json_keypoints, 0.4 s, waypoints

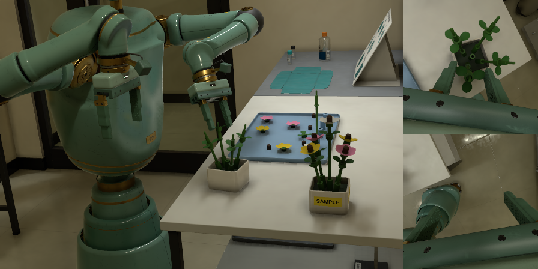R 361 -441 1083, 0 0 -100, 0 -100 0, 110. L 422 -66 963, 41 -34 -85, -53 -84 8, 48. Base. Camera 1047 -1427 1457, -42 84 -33, 90 42 -8
{"right": {"points": [361.1, -440.5, 1203.3, 361.0, -375.7, 1083.3, 361.1, -505.7, 1083.4]}, "left": {"points": [373.2, -25.5, 1065.0, 404.3, -94.3, 965.8, 440.2, -37.2, 960.6]}, "base": [0.0, 0.0, 0.000]}

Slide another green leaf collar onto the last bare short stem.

{"right": {"points": [361.3, -440.5, 1203.2, 361.2, -375.7, 1083.1, 361.4, -505.7, 1083.3]}, "left": {"points": [378.2, -29.7, 1045.4, 412.0, -94.3, 945.8, 442.6, -45.7, 941.3]}, "base": [0.0, -0.1, 0.000]}
